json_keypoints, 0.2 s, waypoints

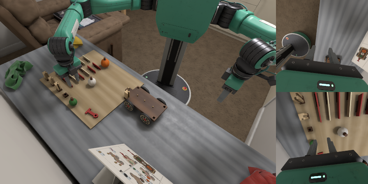R 701 -412 105, 0 1 -100, -93 36 0, 35. L 620 264 230, 1 -2 -100, 93 -37 1, 46. Camera 1125 46 724, -61 -17 -78, -34 94 6
{"right": {"points": [701.5, -412.6, 225.4, 727.3, -421.8, 105.3, 675.6, -401.9, 105.5]}, "left": {"points": [619.0, 266.6, 349.8, 650.3, 252.1, 230.3, 589.3, 276.3, 229.4]}}

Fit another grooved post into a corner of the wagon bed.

{"right": {"points": [709.7, -465.3, 219.9, 736.4, -474.5, 100.0, 684.5, -455.0, 99.7]}, "left": {"points": [619.0, 266.9, 349.8, 650.2, 252.3, 230.3, 589.3, 276.5, 229.4]}}
